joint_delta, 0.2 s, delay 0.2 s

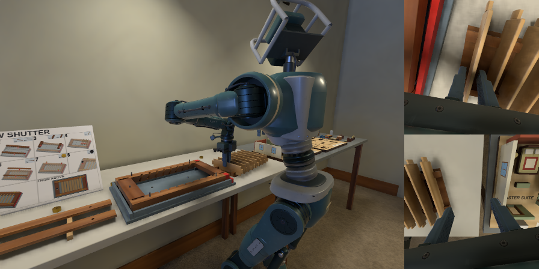R joints 74 89 -76 126 -92 89 32, 329 -373 161, 0 0 -100, 10 -100 0, 63. L joints 82 15 -106 113 -104 77 -78, 315 -3 50, 0 -1 -100, 2 -100 1, 20. Torso joints 423. Base. Camera -281 741 388, 71 -68 -19, -69 -73 0

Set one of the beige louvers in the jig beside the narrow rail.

L500500500500500500500480
